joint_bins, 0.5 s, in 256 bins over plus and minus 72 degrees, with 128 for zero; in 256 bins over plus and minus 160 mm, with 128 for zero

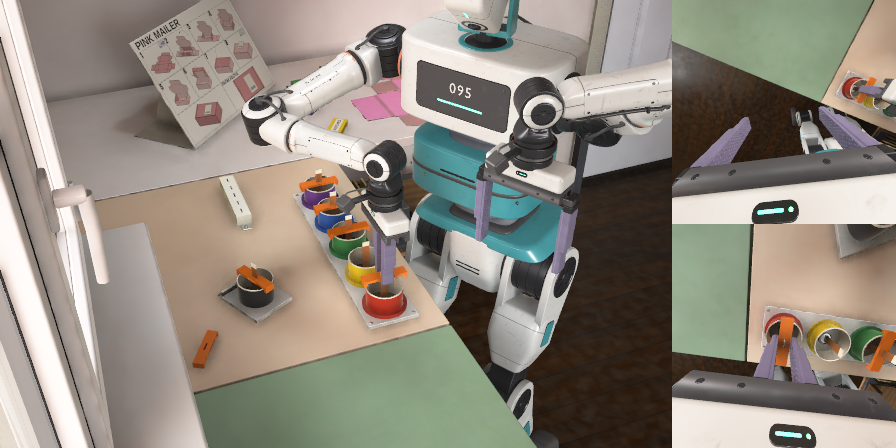R joints 76 20 -87 115 -103 93 124, 339 -29 90, 0 0 -100, -50 -86 0, 21. L joints -25 130 42 119 -54 81 -131, 358 257 298, 0 0 -100, 0 -100 0, 128. Torso joints 382. Base. Camera 1322 710 1079, -61 -54 -58, -65 76 -3

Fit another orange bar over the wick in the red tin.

126 128 126 127 125 126 127 23 128 128 128 128 128 128 128 255 128 128 128 128
